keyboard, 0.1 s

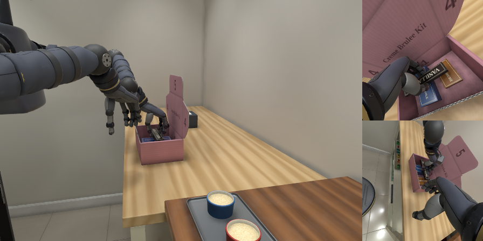R -186 188 675, 0 100 0, 34 0 94, 72, tips 15 3 125, 21 91 125, 4 90 125, -12 91 122, -28 90 109. L -100 286 906, -1 100 0, -96 0 -27, 25, tips 15 -26 125, 21 -66 126, 4 -66 125, -13 -65 122, -27 -62 109. Base. Camera 357, 0 25 97, 100 0 0

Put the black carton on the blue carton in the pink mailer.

L> f2 x15
